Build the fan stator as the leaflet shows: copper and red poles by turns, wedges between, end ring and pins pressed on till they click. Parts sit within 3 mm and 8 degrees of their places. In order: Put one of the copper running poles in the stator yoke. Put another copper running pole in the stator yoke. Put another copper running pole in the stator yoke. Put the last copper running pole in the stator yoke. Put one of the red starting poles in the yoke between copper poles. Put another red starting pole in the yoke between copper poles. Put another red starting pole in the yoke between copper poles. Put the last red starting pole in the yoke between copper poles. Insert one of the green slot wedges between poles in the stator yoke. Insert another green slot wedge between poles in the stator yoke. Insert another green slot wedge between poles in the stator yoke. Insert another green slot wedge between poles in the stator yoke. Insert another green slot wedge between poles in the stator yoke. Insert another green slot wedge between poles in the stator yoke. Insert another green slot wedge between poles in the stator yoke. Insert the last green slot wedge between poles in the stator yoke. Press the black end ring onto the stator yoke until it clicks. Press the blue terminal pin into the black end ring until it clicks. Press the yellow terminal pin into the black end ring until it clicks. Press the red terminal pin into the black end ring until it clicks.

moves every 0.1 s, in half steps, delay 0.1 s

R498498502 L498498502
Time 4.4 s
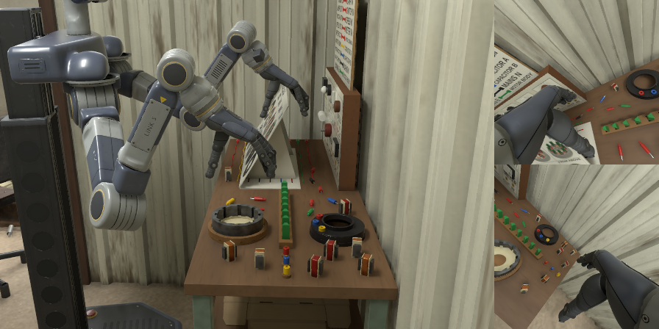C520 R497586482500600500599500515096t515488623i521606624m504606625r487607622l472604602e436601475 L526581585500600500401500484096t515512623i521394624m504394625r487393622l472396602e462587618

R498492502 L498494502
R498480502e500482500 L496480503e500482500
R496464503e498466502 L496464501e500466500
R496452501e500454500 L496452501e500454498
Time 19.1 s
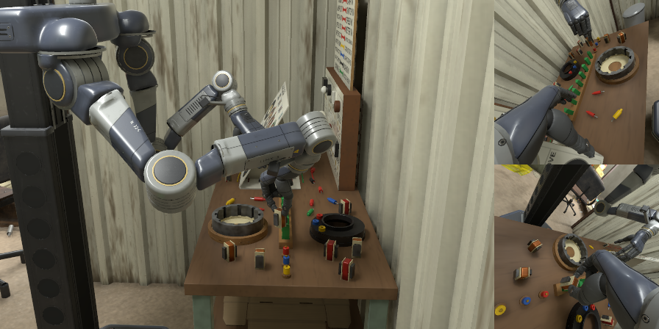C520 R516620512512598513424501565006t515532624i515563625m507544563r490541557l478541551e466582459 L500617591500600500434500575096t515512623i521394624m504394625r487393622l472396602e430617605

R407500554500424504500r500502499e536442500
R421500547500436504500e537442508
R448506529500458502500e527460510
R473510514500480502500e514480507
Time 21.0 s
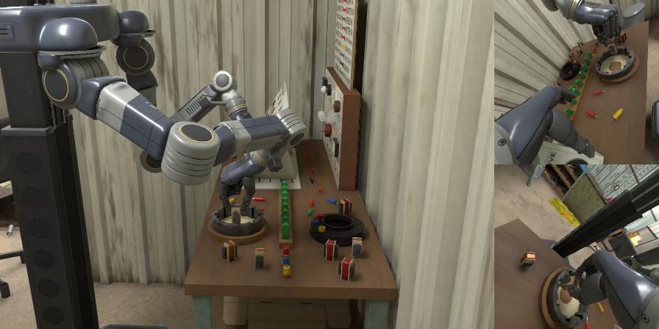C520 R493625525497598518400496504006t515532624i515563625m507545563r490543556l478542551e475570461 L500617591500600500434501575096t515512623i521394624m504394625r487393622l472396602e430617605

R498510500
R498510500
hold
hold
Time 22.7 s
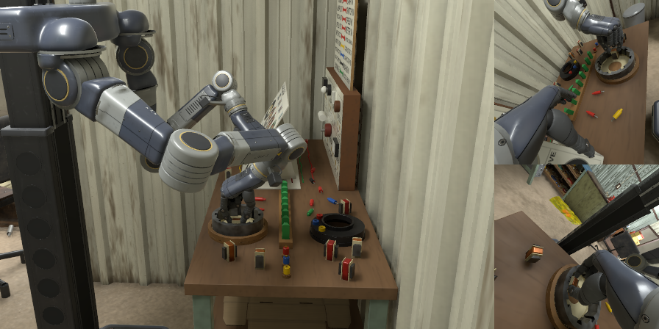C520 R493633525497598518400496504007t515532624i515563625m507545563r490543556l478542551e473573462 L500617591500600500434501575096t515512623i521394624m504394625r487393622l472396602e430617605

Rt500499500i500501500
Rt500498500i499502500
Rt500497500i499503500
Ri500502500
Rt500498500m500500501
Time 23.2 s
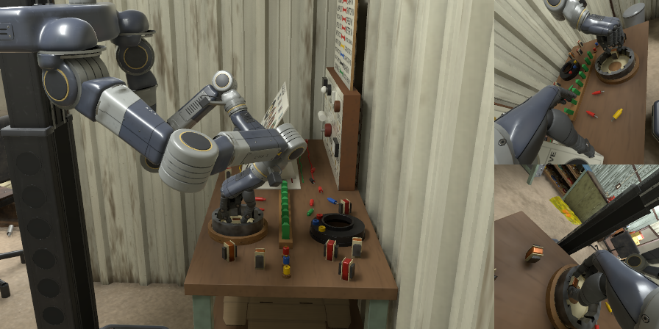C520 R493633525497598518400496504010t515530624i515566625m507545563r490543556l478542551e473573462 L500617591500600500434501575096t515512623i521394624m504394625r487393622l472396602e430617605

Rt500498500m500500502r500500503l500499501
Rm500499505
Rl500499501
R498496500t501499500m500500502r500499502l500500501
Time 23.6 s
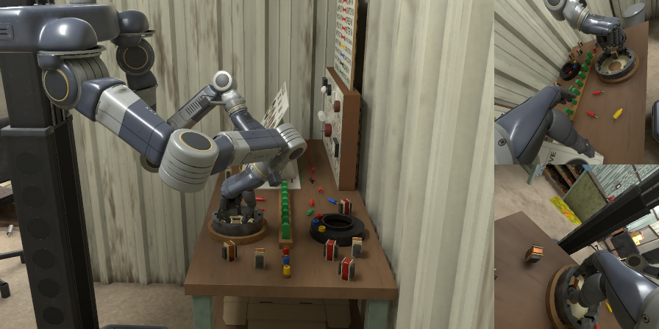C520 R493633525497598518400496504012t514528624i515567626m507544567r490543559l478541552e473573462 L500617591500600500434501575096t515512623i521394624m504394625r487393622l472396602e430617605

R498482498500502500500m500500501l501500502e504488496
R498468494498508500500t501499500e501482486
R495470476494530500500m500500502r500500502e480492463
R491482454490554501500l500500502e452504439
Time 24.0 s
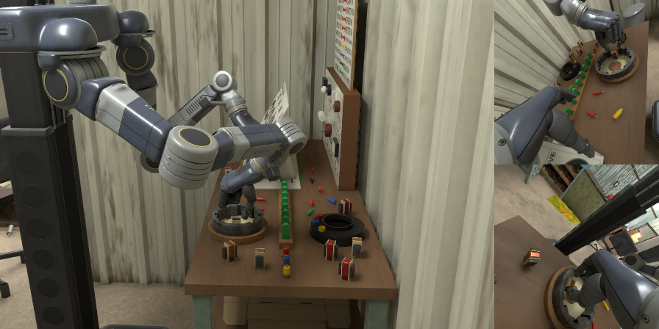C520 R493629524498599516400496509013t515527624i515567626m507544568r490542560l479541554e474571461 L500617591500600499434501575096t515512623i521394624m504394625r487393622l472396602e430617605

R486492435488574501500m500500502r500500502e427512422
R486496425486584503500m499500502r500500502e411514419
R488498425486586507500m499500502r500500502l500500502e406512429
R488500433486580509500m500500502r500500502e413510445
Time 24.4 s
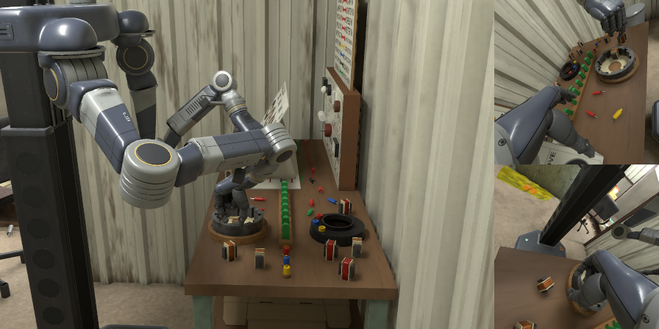C520 R491627509503600506421499562014t515527624i515567626m506544570r490542563l478540556e459573445 L500617591500600500434501575096t515512623i521394624m504394625r487393622l472396602e430617605

R491504456490554507500m500500502e440508467
R495508478496528502500m500500502r500499501l500500502e469506486
R498508492m500500502e488504497
R498502498500502500500m500500502r500499501
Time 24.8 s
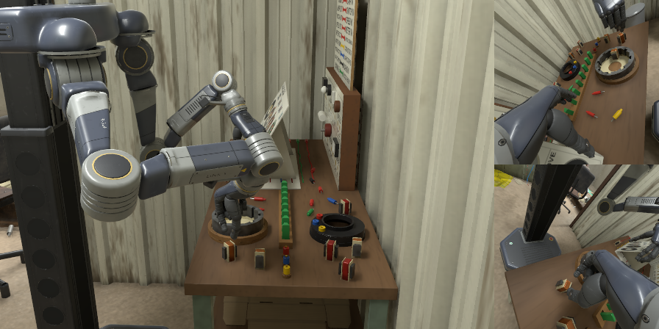C520 R490629500500600500448500585013t515527624i515567626m506544573r490542565l478540558e444575436 L500617591500600500434501575096t515512623i521394624m504394625r487393622l472396602e430617605

Rr500499501l501499501
hold
Rr500499501
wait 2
R500508502498500500500t500497500i500503500
R500518502
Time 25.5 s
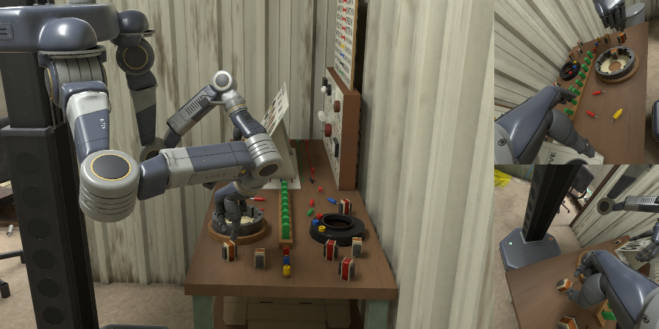C520 R490629500500600500448500585014t515527624i515567626m506543574r490540566l479539559e444575437 L500617591500600500434500575096t515512623i521394624m504394625r487393622l472396602e430617605

R500524502i500502500
R500526502
R498522502
R496516500
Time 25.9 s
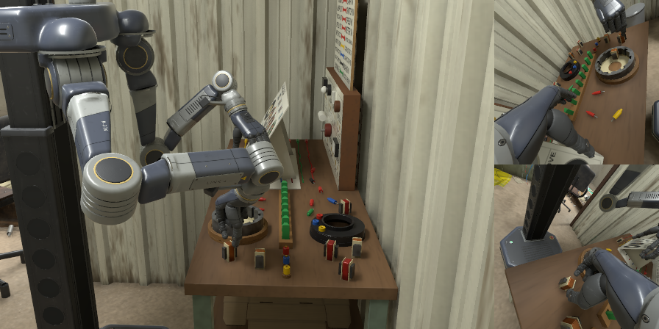C520 R490634500500600500448500585018t515524624i515570626m506544574r490540566l479539559e444578438 L500617591500600500434500575096t515512623i521394624m504394625r487393622l472396602e430617605

R498508500
hold
hold
hold
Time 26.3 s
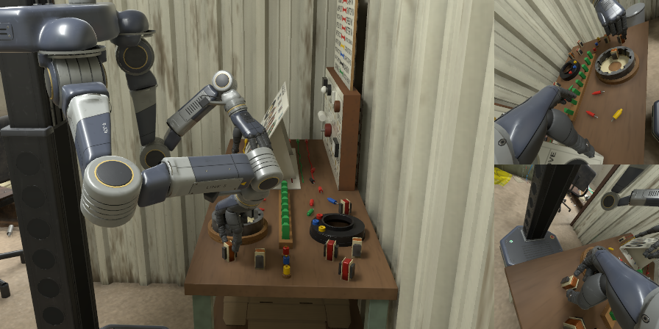C520 R490636500500600500448500585018t515524624i515570626m506544574r490540566l479539559e444578438 L500617591500600500434500575096t515512623i521394624m504394625r487393622l472396602e430617605

Rt500505500i500495500
hold
Rt500505500i500494500
Rt500504500i500494500
Rt500504500i500494500
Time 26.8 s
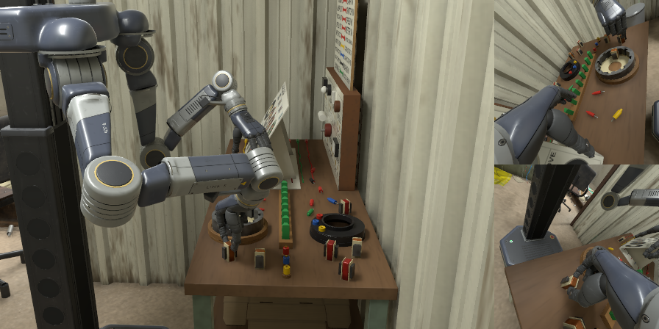C520 R490636500500600500448500585009t515529624i515564626m506544574r490540566l479539559e444578438 L500617591500600500434500575096t515512623i521394624m504394625r487393622l472396602e430617605

Rt500501500i500499499
R498500500t500504499i501494498r500500499
Rt501510497i502489496m500500497r500500497l500500498
R498492500t501514495i502485495
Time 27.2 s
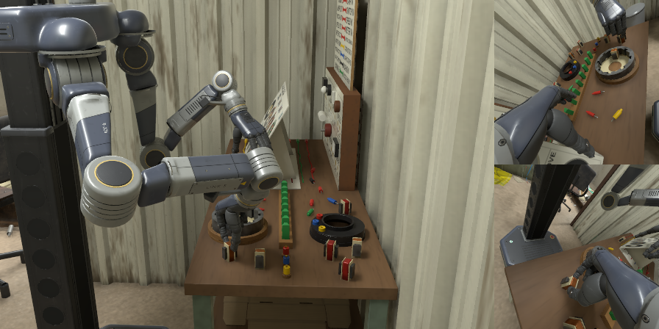C520 R490636500500600500448500585008t515530624i516562625m506544574r490540566l479539559e444578438 L500617591500600500434500575096t515512623i521394624m504394625r487393622l472396602e430617605

R498476500m500500497r500500497l501500497
R500454508500502500500m500500497r500500497e510480493
R505432518500506500500m500500497r500500497l501501498e518472493
R511432543500518500500m500500497r500500497l500500498e522480501
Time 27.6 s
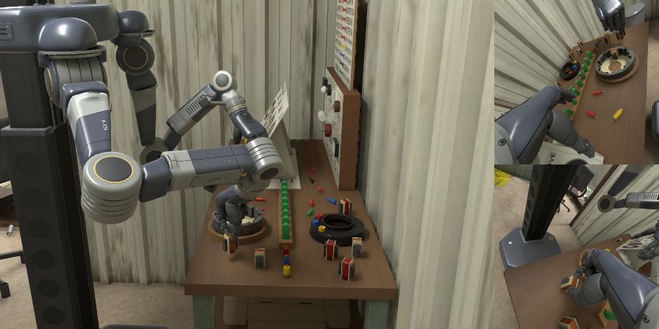C520 R490629501500600500449500586007t515531624i515561625m506544570r490540562l479539556e445576437 L500617591500600500434500575096t515512623i521394624m504394625r487393622l472396602e430617605

R513454577500534500500e525496511
R502478602500546500500t501513497m500500497r500501497l500500498e521510517
R485492613500552500500e513518517
R466498608500552500500m500500497r500501498l500501498
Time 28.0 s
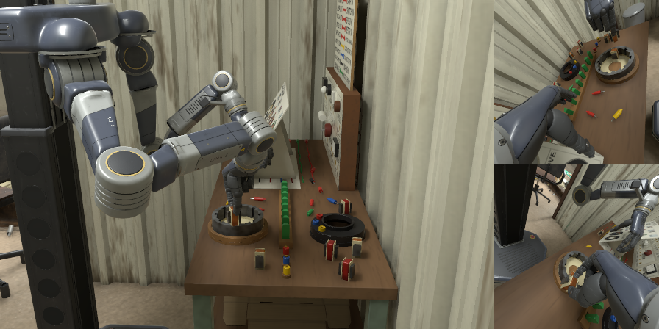C520 R492621518500600499474501597007t515531624i515561625m507544567r490540559l479540554e450575439 L500617591500600500434500575096t515512623i521394624m504394625r487393622l472396602e430617605

R453500593502546498500
R458502567502534498500m500501497r499501498l500501498
R474506536502520500500
R489508515
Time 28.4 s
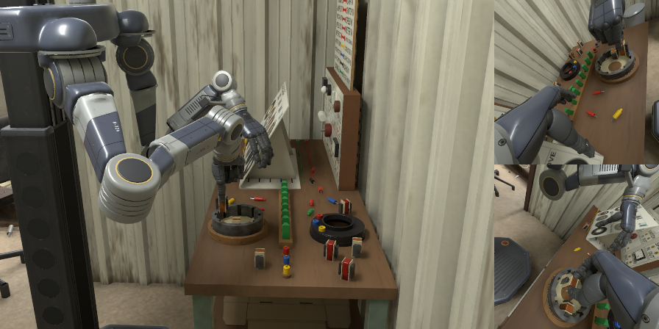C520 R484621536500600499503501600007t515531624i515561625m507545563r490541557l478541551e451579442 L500617591500600500434501575096t515512623i521394624m504394625r487393622l472396602e430617605

R496504504r500502499l500501500
R496502500500500498500
R498500500
hold
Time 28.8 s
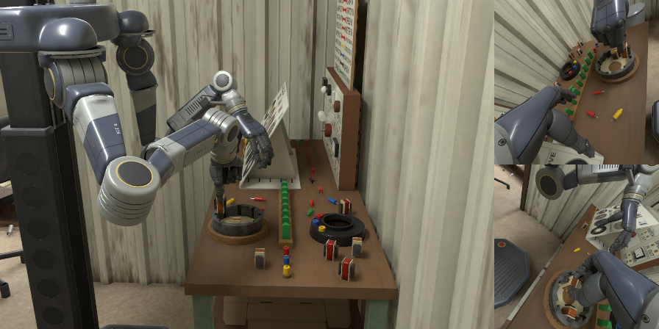C520 R483622537500600500505500600008t515531624i515561625m507545563r490543555l478542551e450580443 L500617591500600500434500575096t515512623i521394624m504394625r487393622l472396602e430617605

hold
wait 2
R498502500500500502500
R498508500
R498512500498500502500
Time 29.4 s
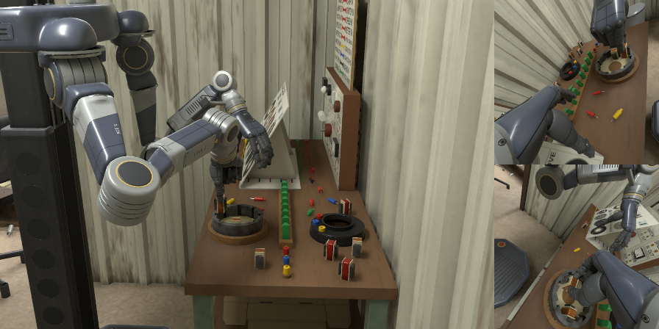C520 R483622537500600500505500600008t515531624i515561625m507545563r490543555l478542551e450580443 L500617591500600500434501575096t515512623i521394624m504394625r487393622l472396602e430617605

R500512500
R498512502
R498512500
R498510500
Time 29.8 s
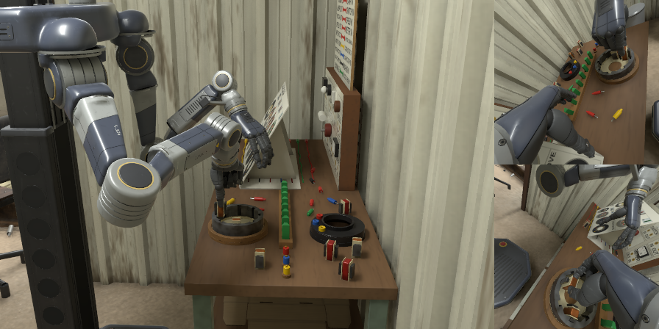C520 R483626537498600499505501600008t515531624i515561625m507545563r490543555l478542551e450582444 L500617591500600500434500575096t515512623i521394624m504394625r487393622l472396602e430617605

R498508500
R498506500
hold
hold
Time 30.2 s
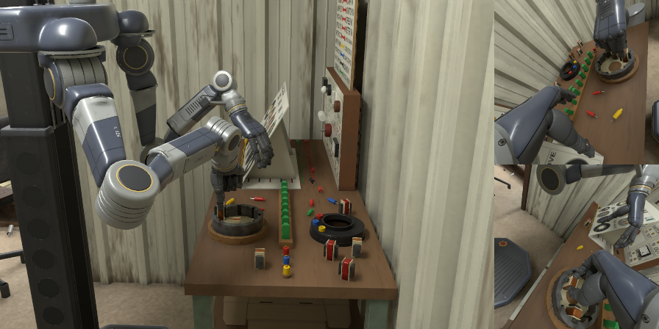C520 R483627537498600499505501600008t515531624i515561625m507545563r490543555l478542551e449582444 L500617591500600500434501575096t515512623i521394624m504394625r487393622l472396602e430617605

hold
R498504500
R498512500e498500500
R498520500e498502500
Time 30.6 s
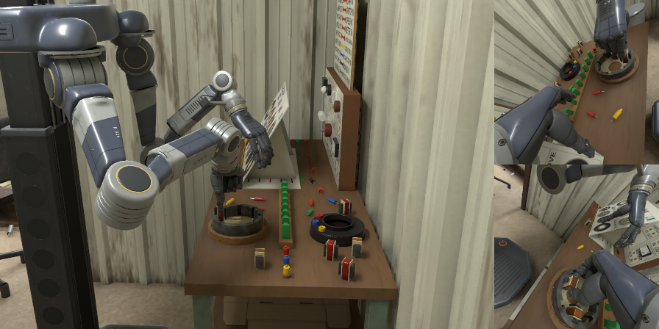C520 R483628537499600499505501600008t515531624i515561625m507545563r490543555l478542551e449583444 L500617591500600500434501575096t515512623i521394624m504394625r487393622l472396602e430617605

R498520500
R498514500
R498508500
R498504500
